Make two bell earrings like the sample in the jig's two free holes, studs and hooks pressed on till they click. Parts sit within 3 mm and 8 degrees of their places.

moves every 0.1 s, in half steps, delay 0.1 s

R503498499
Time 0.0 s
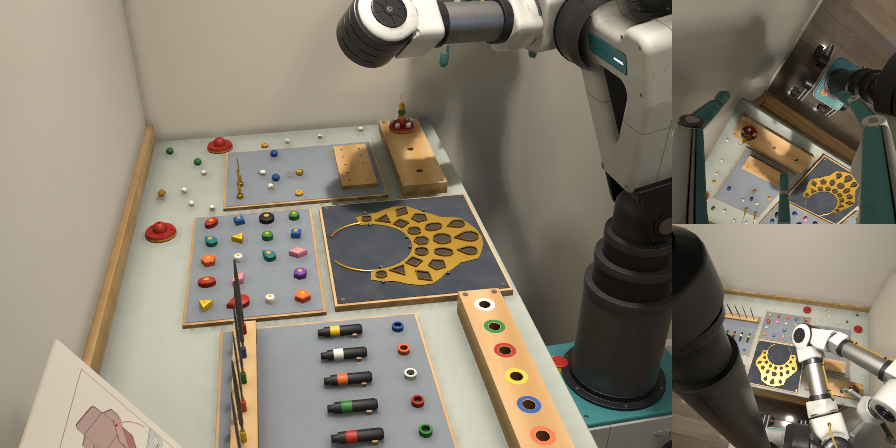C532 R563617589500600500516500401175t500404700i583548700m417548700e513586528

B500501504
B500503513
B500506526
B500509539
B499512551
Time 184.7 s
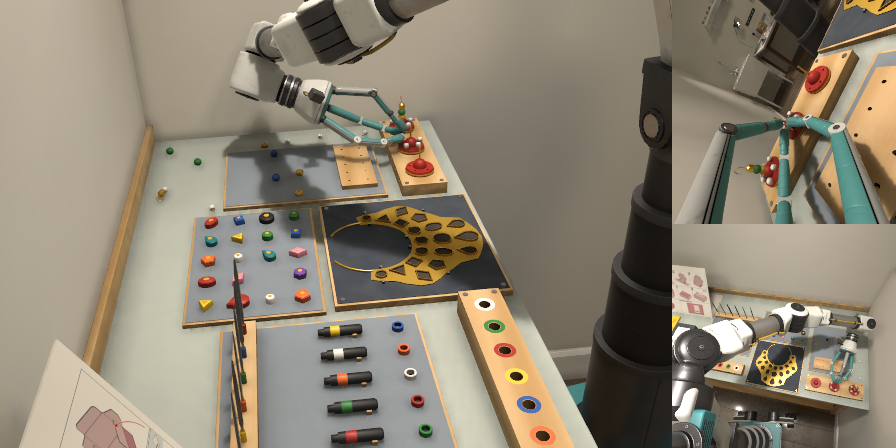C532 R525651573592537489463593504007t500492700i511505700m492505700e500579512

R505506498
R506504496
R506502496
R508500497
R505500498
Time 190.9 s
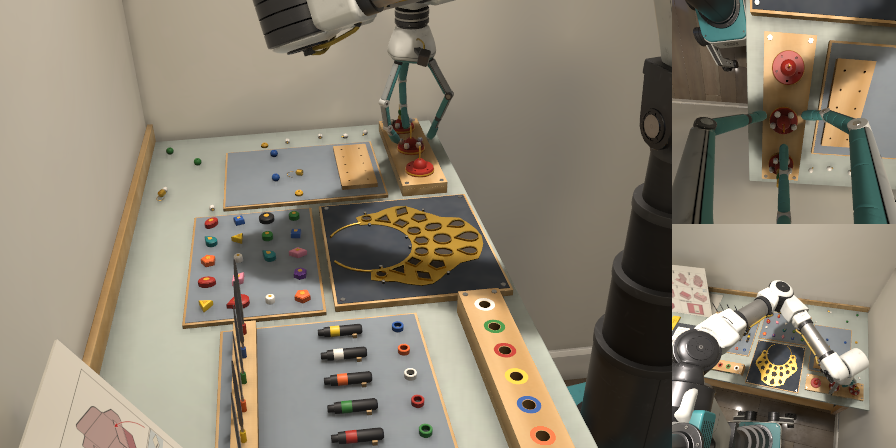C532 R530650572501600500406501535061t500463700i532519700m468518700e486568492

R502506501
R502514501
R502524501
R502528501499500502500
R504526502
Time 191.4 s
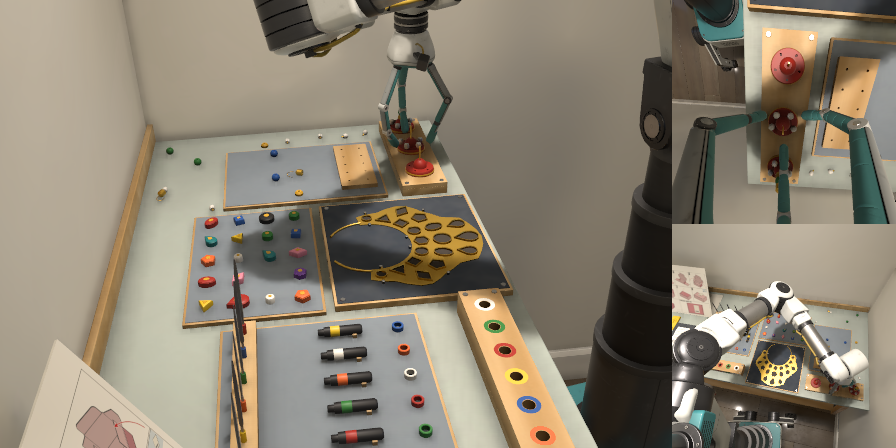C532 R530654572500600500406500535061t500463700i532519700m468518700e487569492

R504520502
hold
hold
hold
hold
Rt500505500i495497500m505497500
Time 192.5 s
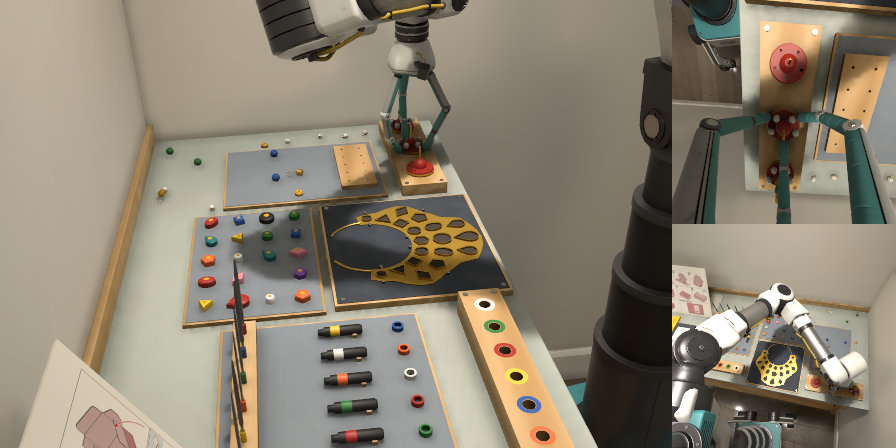C532 R530656572500600500406500535046t500471700i526515700m475514700e487570493

Rt500504499i495497499m504498499
Rt500508498i490494497m509495497
Rt500513496i484491495m514492495
hold
Ri485490495
hold
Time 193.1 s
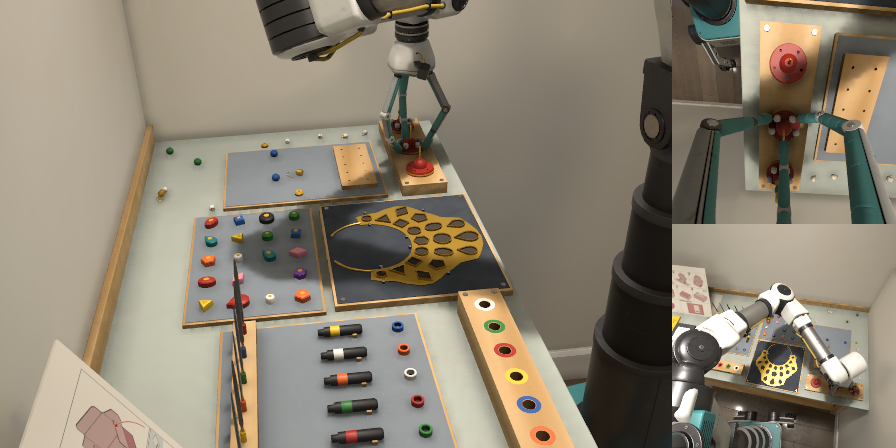C532 R530656572500600500406500535043t500472699i524515699m477514699e487570493

hold
R503498499500482500500t500511498i486490496
R503498499500460500500
R503498499500428500500e502512490
R503498497502402501500
R503498499502384501500
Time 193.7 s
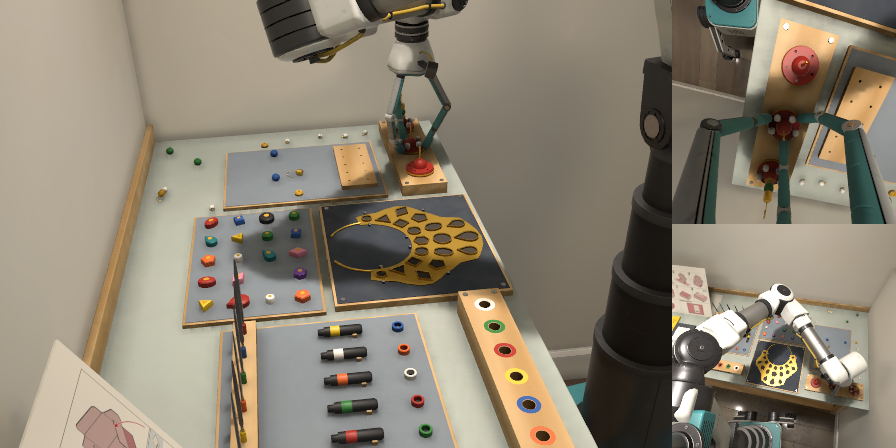C532 R530656572500600500400500504043t500472699i524515699m477513699e488571492

R503498499500376500500
R503500499500384500500e506520490
R501500498500398500500
R501498498499420502500
R503498499500440500500
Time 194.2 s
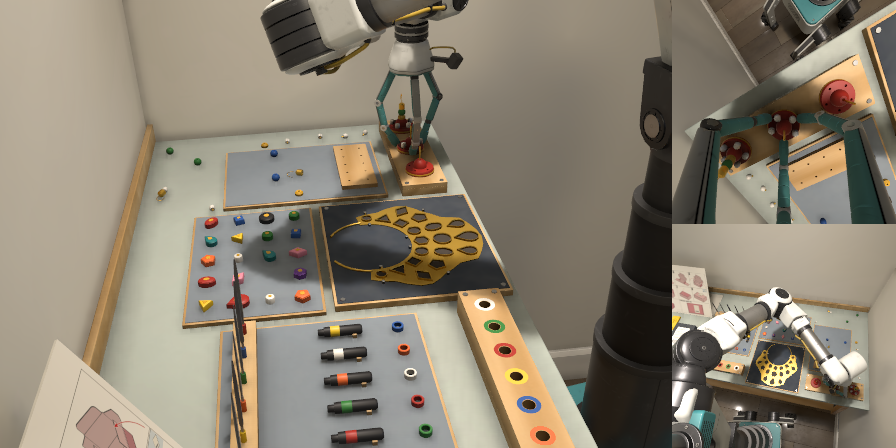C532 R530656572500600500426500433043t500472699i524515699m477513699e489575491

R503498499500464500500
Ri486489495
hold
hold
hold
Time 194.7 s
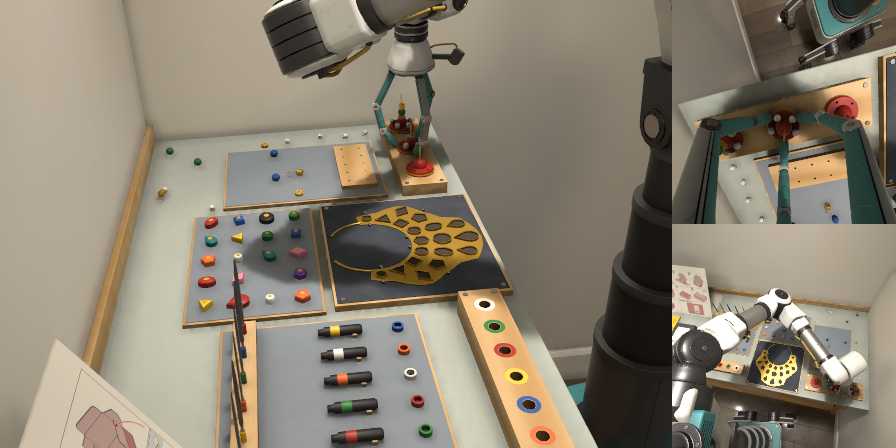C532 R530656572500600500437500422043t500472699i525514699m477513699e489575491

R503498499499488502500
R502498496499478502500
R503500499500478500500
hold
R503498499
hold
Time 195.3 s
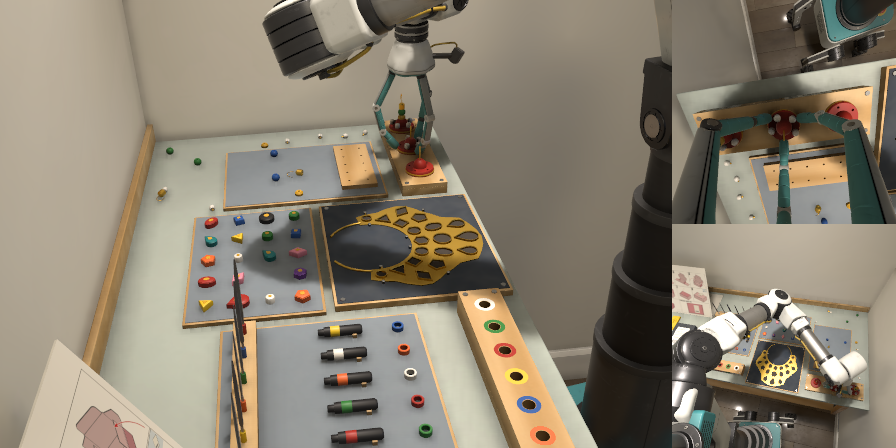C532 R530656572500600500446500416043t500472699i525514699m477513699e489576490

hold
Rt500508498i490492497m510494497
Rt500503499i497497499m503498499
Rt500499500i500501500m499500500
Rt500499500i501501500m499501500
Rt500498500i501501500m499501500
Rt500498500i502501500m498501500
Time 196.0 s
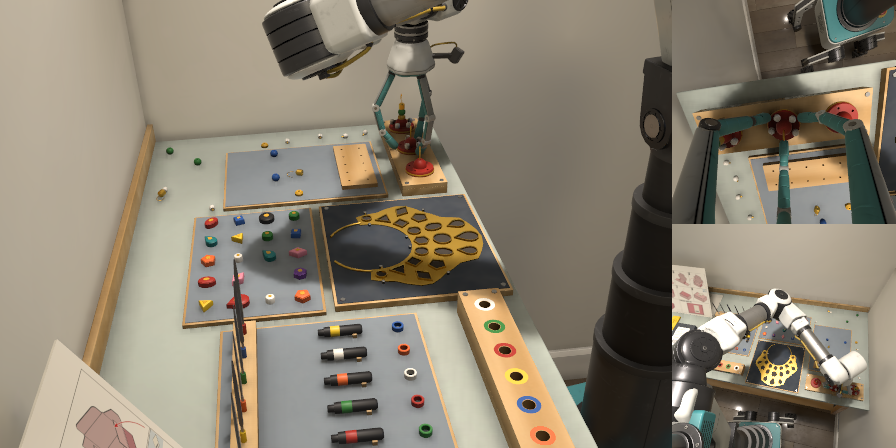C532 R530656572500600500446500416048t500469699i527516699m475515699e489576490

Rt500497500i502501500m497501500
Rt500498500m497502500
hold
R503492499
R503482499m499500500
R501468498
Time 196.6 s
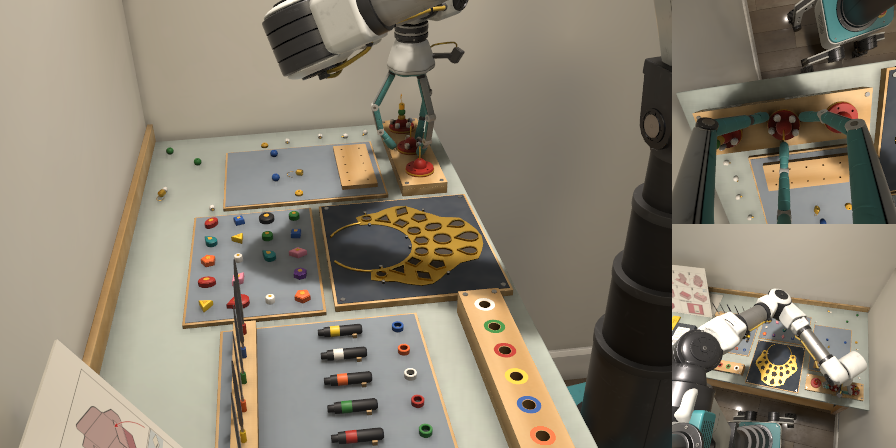C532 R530655572500600500446500416053t500467699i528517699m472517699e489576490

R501458498
R503450499
R503448499e494488498
R503454499e494490498
R503466499
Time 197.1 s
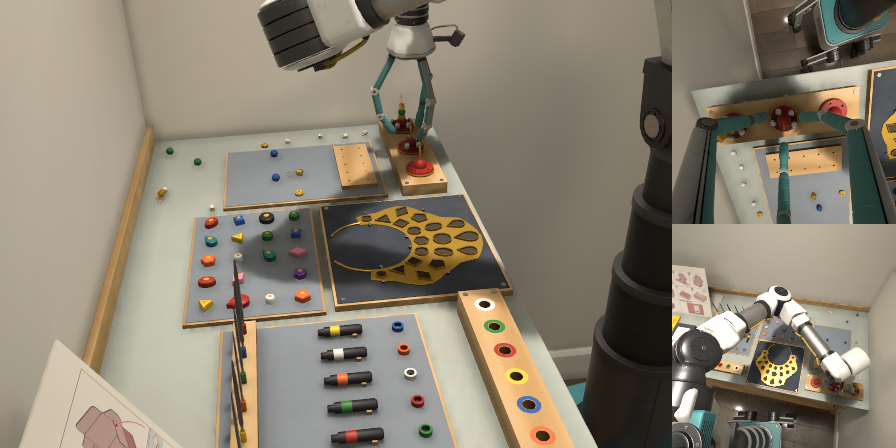C532 R530646572500600500446500416053t500467699i528517699m471516699e488573491

R501480498
hold
hold
R503496499
hold
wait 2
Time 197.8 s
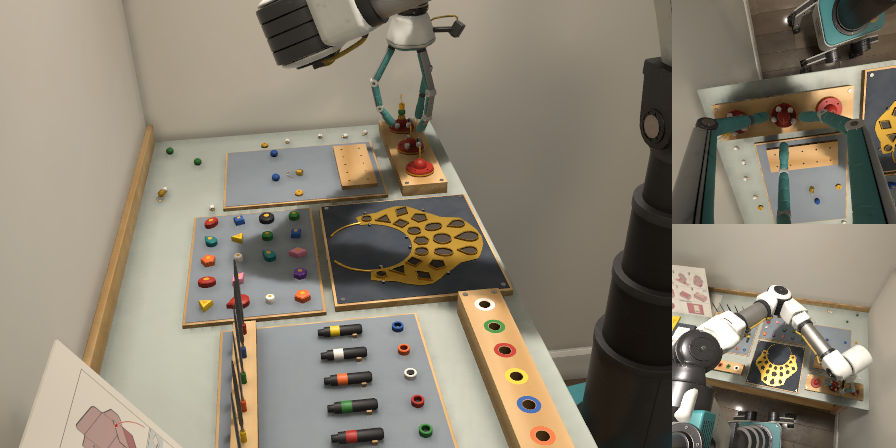C532 R530644572500600500446500416053t500467699i528517699m471516699e488572491

R496484505501504503500t500502500i498499500m502499500
R486472514501508503500t500508500i493496500m507496500
R462474534502520501500t500511500i490494500m510494500
R439488553504532502500t500511500i490494500m510494500
R421506571504546502500t500504499i495497499m505497499
R414520579505556504500t500516495i480488492m521488492
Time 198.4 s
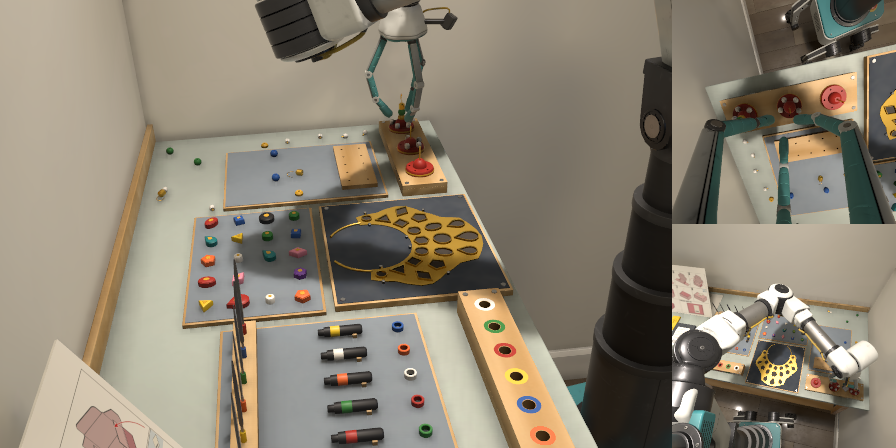C532 R523641578500600501436501423028t500480699i517510699m482510699e487569494

R413528581507558505500t500503500i498499500m502499500
R415534576507556505500t500510498i487492496m513493496e515506532
R426540565505546504500t500494503i508505504m492505504
R443544550505536504500i507504503m493504503
R466546531503524503500
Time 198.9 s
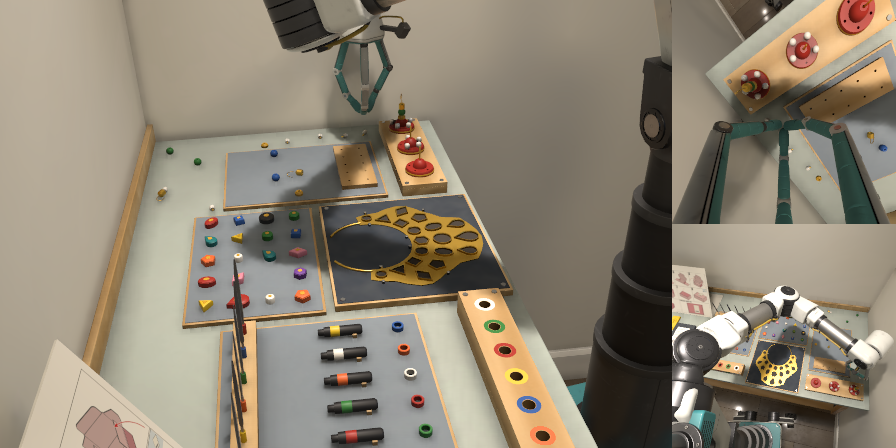C532 R504649595499600504411501454016t500484699i512507699m488507699e490570501

R483542515
R497530503
hold
hold
R503498499
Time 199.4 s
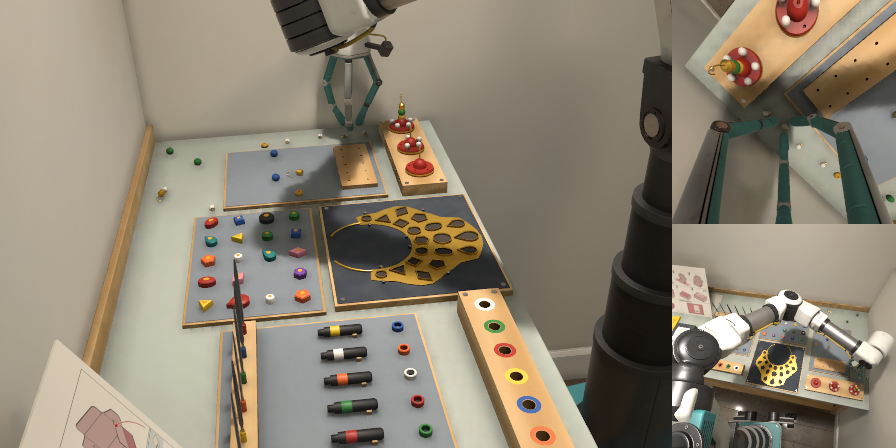C532 R502655597498600505409500459021t500483699i515508699m485508699e492572502

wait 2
R498504504
R496510509
R495520513
R494526515
R496528509
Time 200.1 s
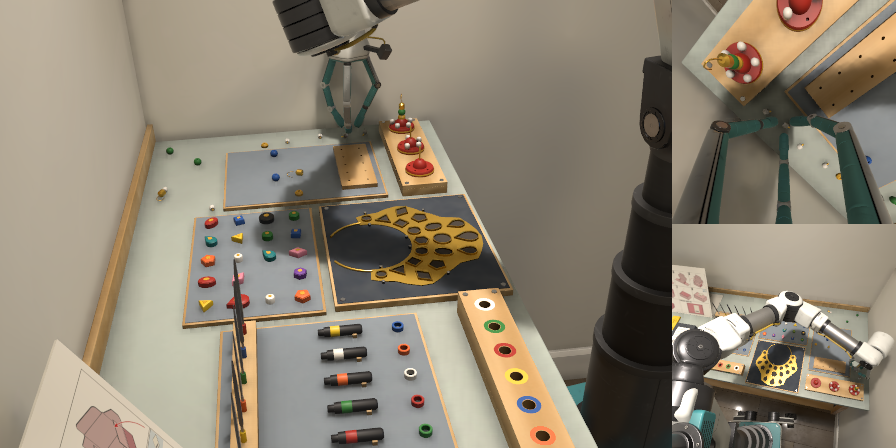C532 R501658598498600505409500459021t500483699i515508699m485508699e493573504

R498522504
R502514501
hold
hold
hold
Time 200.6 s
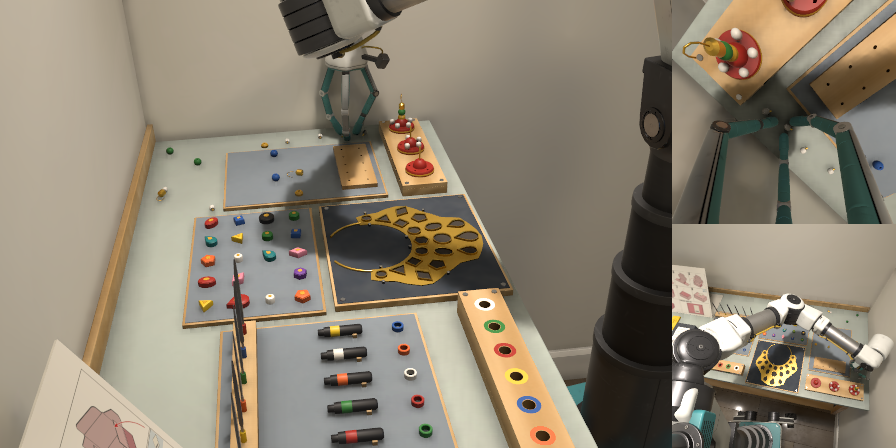C532 R501662600498600505409500459021t500483699i515508699m485508699e494574505

hold
Rt500502501i498499501m502499501
hold
Rt500502501m503499501
Rt500504500i498499501m504498500
Rt500504499i497498500m504498499
Rt500505499m504497499
